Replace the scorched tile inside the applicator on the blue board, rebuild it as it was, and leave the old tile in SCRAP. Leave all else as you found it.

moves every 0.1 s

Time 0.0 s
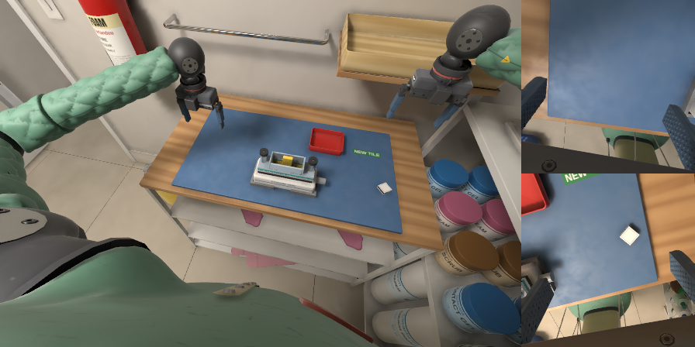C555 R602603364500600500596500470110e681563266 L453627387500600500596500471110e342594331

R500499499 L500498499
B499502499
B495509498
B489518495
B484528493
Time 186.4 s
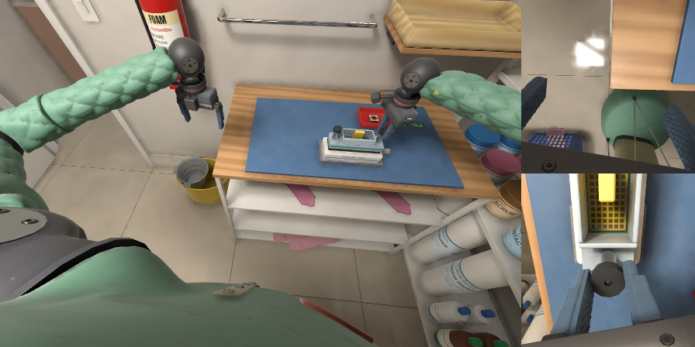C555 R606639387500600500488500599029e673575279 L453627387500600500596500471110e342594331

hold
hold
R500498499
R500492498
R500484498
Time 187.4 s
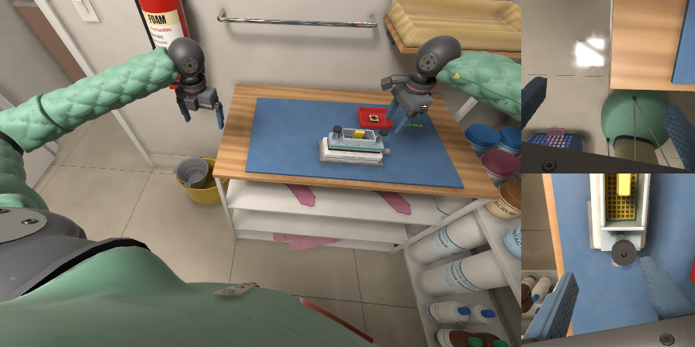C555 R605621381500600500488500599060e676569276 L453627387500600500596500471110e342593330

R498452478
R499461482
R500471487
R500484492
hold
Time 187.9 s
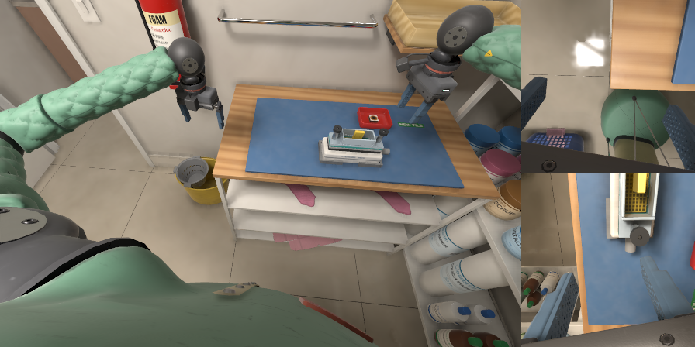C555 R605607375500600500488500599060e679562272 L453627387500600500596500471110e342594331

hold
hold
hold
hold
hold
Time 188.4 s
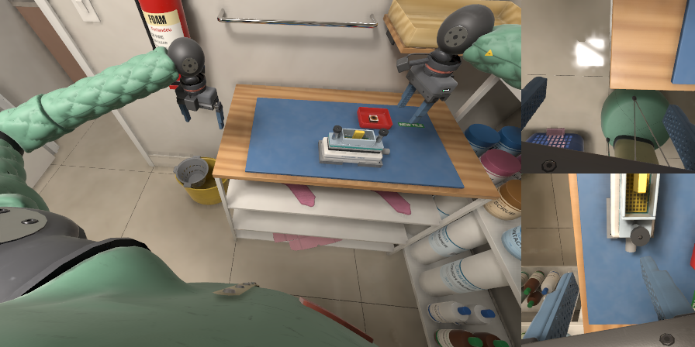C555 R605607374500600500488500599060e679562272 L453627387500600500596500471110e342594331

hold
hold
hold
hold
hold
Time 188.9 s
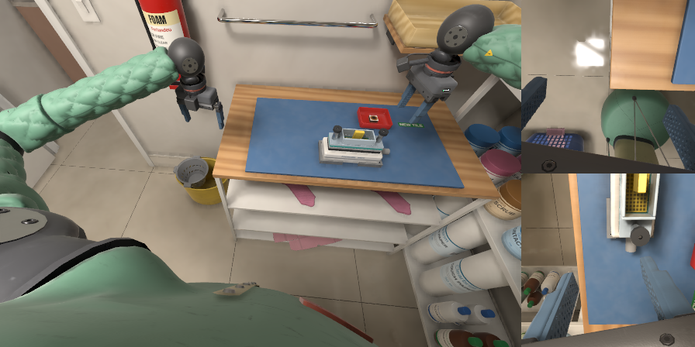C555 R605607375500600500488500599060e679562272 L453627387500600500596500471110e342594331

done
